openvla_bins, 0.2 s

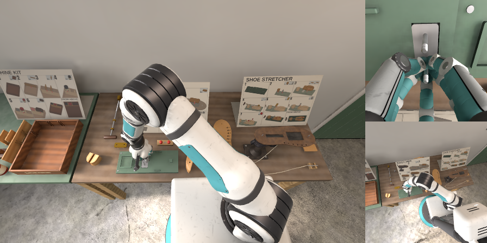R -198 184 929, 3 54 84, -57 -68 45, 0, tips 0 -6 144, 7 0 147, 4 7 148, -5 8 148, -8 -1 148. Base. Camera 917, 0 -54 -84

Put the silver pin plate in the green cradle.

128 129 128 127 127 129 46 128 128 128 128 128 128 128 128 128 128 128 128 128 128 128 128 128 128
